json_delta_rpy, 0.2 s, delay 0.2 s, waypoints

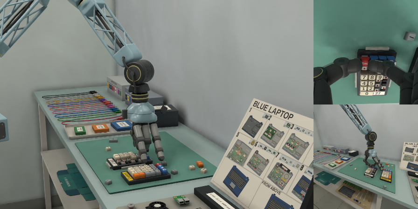R 572 -327 38, -2 -5 -100, -21 -98 5, 9, tips 0 -18 158, 30 111 168, 0 14 160, -30 111 167. Camera -205 -1581 561, 54 81 -24, 83 -56 -1

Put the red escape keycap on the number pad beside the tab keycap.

{"arm": {"position": {"x": 0.7, "y": -0.5, "z": 1.0}, "rotation": {"roll": 0.0, "pitch": -0.1, "yaw": 0.0}, "grip": 0.04, "thumb": {"thumb_x": 0.0, "thumb_y": 1.5, "thumb_z": -1.0}, "index": {"index_x": 0.0, "index_y": 2.0, "index_z": -1.0}, "middle": {"middle_x": 0.0, "middle_y": -1.0, "middle_z": 0.0}, "ring": {"ring_x": 0.0, "ring_y": 0.6, "ring_z": -0.5}}}
